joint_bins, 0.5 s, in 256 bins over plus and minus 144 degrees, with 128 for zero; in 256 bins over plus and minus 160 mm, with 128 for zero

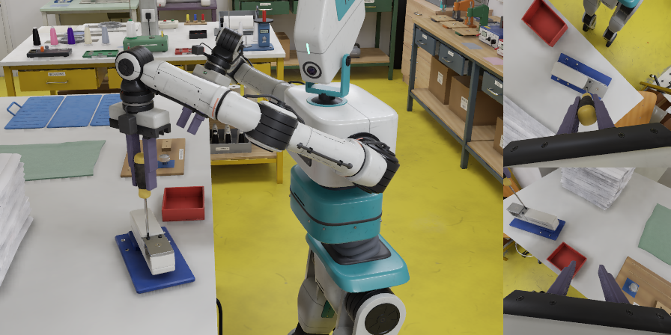R joints 108 65 -61 132 -80 98 53, 389 -216 201, 52 16 -84, 29 -96 0, 55. L joints 121 18 -98 53 -67 109 -102, 546 163 220, 1 0 -100, -66 75 -1, 29. Torso joints 397. Base. Camera 646 1449 791, -23 -89 -39, -97 26 -1

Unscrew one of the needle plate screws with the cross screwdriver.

128 128 128 128 128 128 128 110 130 127 122 128 132 126 183 20 129 128 128 128
